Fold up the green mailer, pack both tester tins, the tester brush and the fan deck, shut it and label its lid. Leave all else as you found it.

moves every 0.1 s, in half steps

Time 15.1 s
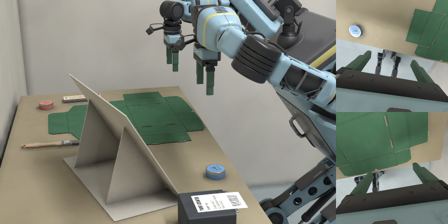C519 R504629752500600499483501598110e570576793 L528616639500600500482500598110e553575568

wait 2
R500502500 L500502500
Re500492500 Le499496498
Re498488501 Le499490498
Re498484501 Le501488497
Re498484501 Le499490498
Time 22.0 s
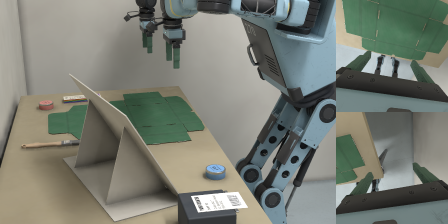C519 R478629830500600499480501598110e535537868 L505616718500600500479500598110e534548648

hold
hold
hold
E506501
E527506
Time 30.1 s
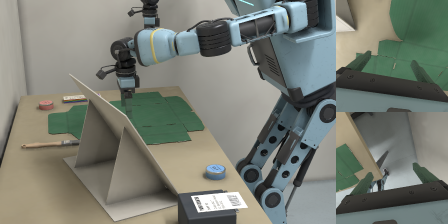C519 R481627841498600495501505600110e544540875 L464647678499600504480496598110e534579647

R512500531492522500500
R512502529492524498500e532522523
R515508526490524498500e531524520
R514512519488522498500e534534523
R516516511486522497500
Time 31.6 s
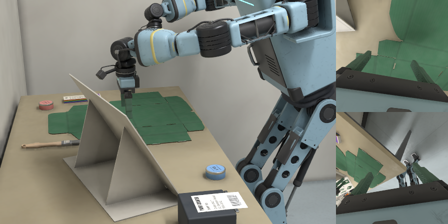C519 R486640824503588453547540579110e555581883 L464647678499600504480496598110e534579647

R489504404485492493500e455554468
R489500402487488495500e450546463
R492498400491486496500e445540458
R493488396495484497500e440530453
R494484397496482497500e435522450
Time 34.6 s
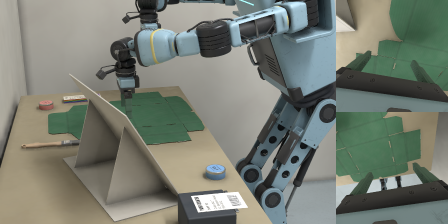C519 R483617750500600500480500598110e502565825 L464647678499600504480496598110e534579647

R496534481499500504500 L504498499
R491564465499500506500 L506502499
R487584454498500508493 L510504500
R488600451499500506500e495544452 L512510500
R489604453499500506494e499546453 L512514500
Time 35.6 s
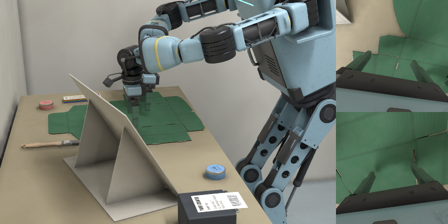C519 R478661732491600498480500598099e502587805 L469653678499600504480496598110e537582643

R500534498 L506514501
R500522500 L502510500
R500520500 L502510498
R500518500
hold
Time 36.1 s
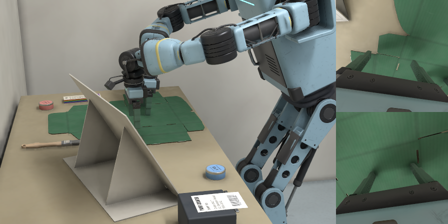C519 R478665731491600497480501598098e503589804 L470656679499600504480496598110e537584643

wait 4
L496500497
hold
L496500499
hold
hold
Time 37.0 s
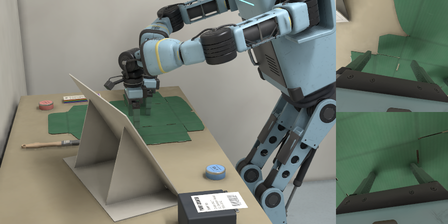C519 R478665731491600497480501598098e503590804 L470656678499600504480496598110e537584643

R516516503 L504512499
R533514507 L511526498
R549514510 L510536500
R549514510 L504536501
L502532502
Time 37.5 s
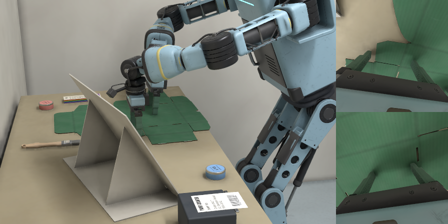C519 R486665732490599497480501598099e503590807 L472663678499600504480496598110e538587643

R507514504 L500524500
L498512500
hold
hold
R515514505 L504494501
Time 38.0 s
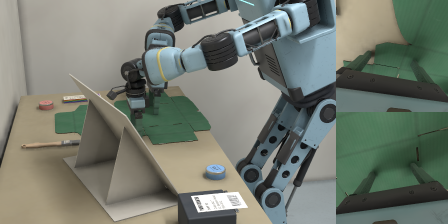C519 R486665732490599497480501598099e503590807 L472665679499600503480497598110e538588644

R525514507 L508484502502502500500
R519516506 L502490500
R507516504e501500496 L496506499
R502516502 L494520499
L496522499
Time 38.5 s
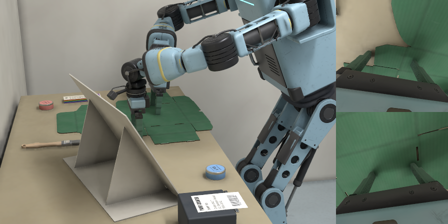C519 R488665733490599497480501598099e503590808 L472664679499600503480497598110e538588644

L498516500
hold
hold
R502520502 L497508505
R502522502 L496502511502502500500
R502524502 L494502517
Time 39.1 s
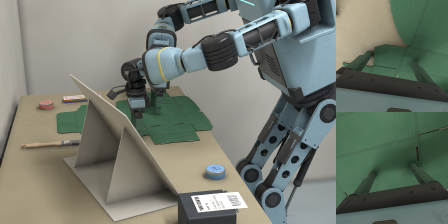C519 R488665733490600497480501598099e503590808 L472664680499600503481497598110e538589645

L494502519502502502500
L496498511505504513500
L501492506509508528500e530492445
L503488505511512535500
L503486505512510533500
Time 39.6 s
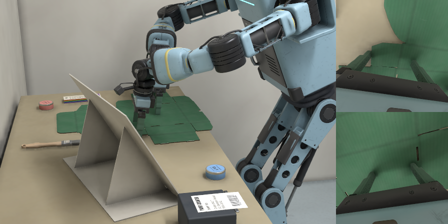C519 R488665733491600497480501598099e503590808 L473663681480598508488489599110e543588636

L495486505514494521500
L487488503516478509500
L483488503515470505500
L484486501516472501500
L491478506518490489500
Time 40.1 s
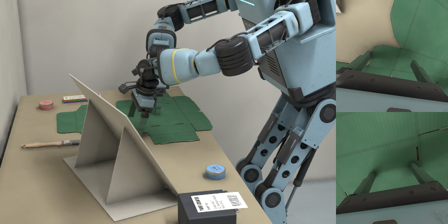C519 R488665733491600497480501598099e503590808 L470659680472595515471476593110e547589631

L498470512520512480500
L501460523520524473500
L499456533515526475500
L494460550506520483500
L488470561496510491488e462476545
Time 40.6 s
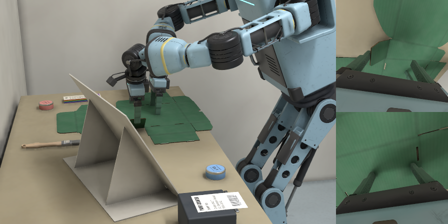C519 R488665733491600497480501598099e503590808 L470649688494596527482472594110e541586637

L488484561493502496500
L488494549492500498475
L490508539494500499500
L490520537498500500474
L491540535
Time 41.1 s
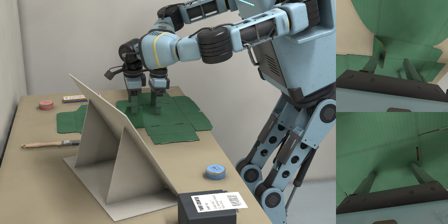C519 R488665733491600497480501598099e503590808 L468649699496597522481477596065e535584648

L492552531500500500475
L495558524
L497552516500500500489
L497534505
L498510500
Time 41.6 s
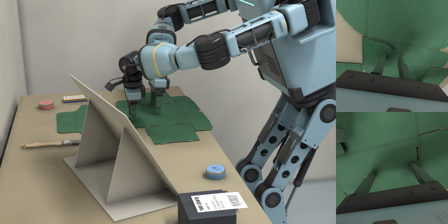C519 R488665733491600497480501598099e503590808 L467661705496598522481478596034e534590655

L502488488500500500500
L509466477498502500500e504474468
L520440461492514500500e508456451
L539426451487530502509e514448440
L561432449483548503500
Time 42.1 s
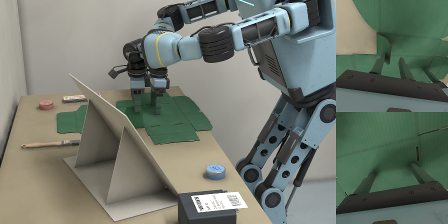C519 R488665733491600497480501598099e503590808 L474648696497599515496484599043e536583645

L581446453481564502518
L599482467481578502500
L608508481483586503520
L613526498483586503500e528494461
L611528514484586507521e522494472
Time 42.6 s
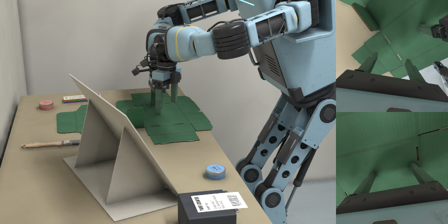C519 R488665733491600497480501598099e503590808 L499645691498600501558500582076e545577630

L608530532485584513500e513502486
L599532545486578518512e502510500
L590542549485572522500e491522516
L575550544487562526508e487534524
L541556527490538529500e491544523
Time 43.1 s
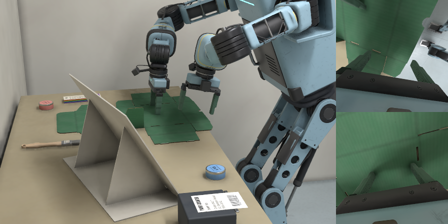C519 R488665733491600497480501598099e503590808 L526657702475597495594526520110e545581631

L510556510494514527500e498546520
L496538501497502516500
L496514499499500506500
hold
hold
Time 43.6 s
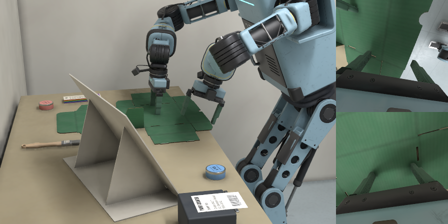C519 R488665733491600497480501598099e503590808 L526663703465593493592536517110e545587634

hold
hold
L496502499
L496504499
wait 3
R502526502 L484496497
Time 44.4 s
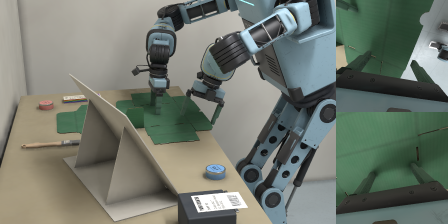C519 R488665733491600497480501598099e503590808 L526663703465593493592536518110e545587634

R502528502 L475490495500500502500
L473474494
L475458495500500498500
L461442492502500492500
L449440492503498486500
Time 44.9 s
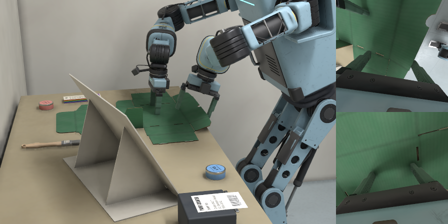C519 R488665732490599497481501598098e503590808 L521655701468594493593533517110e544581632

L444452493504498482500
L446472493506498481478
R505528505 L450492494506498481500e493480505
L451504492506498481460
L447522491505500476472
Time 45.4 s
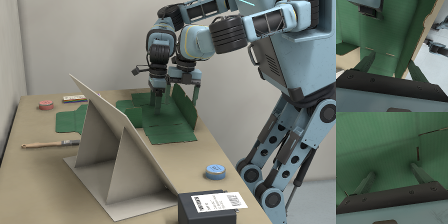C519 R487665732490599497481501598098e503590808 L509649699487599497597513519081e542573632

L445536489505500476466
L449546490503500484500
L459552492502500492485
L471548492
L475546493
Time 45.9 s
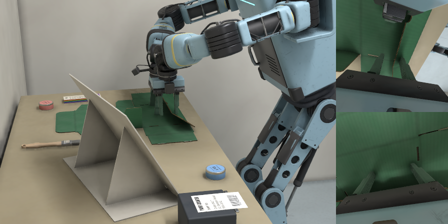C519 R487665732489599497481501598098e503590807 L500656698502600501598497518043e539579638

L477544493
hold
L483536494498498508506
hold
hold
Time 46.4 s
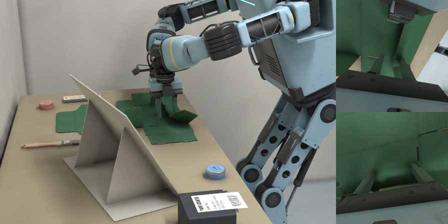C519 R487665732489599497481501598098e503590807 L499659698504600501598496518043e539580639

hold
hold
hold
hold
L500494498498500508500
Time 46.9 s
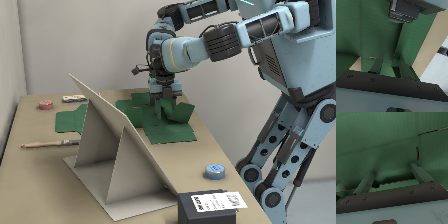C519 R487665732490599497481501598098e503590808 L498660698502600501598498518042e539581639

L514468501498502512510e508472481
L534440505496502518500
L556424507496500522503
L574426507496500518500
L587436505498500508491
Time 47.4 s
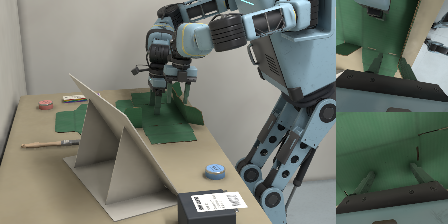C519 R487665732490599497481501598098e503590808 L510644699487599498598513517048e543571631

L600462498502500490500e522478470
L606492489504500478491e527494469
L590536480502500482500e528520471
L564570476e525538479
L537590479500500498500
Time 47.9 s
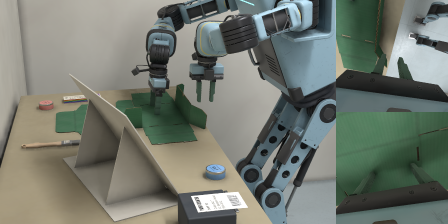C519 R487665732490599497481501598098e503590808 L534647696496600499598504517033e550573623

L517586479500500502503
L499564465499500504500
L483542452499500504500
L465526444
L447518448500500502505
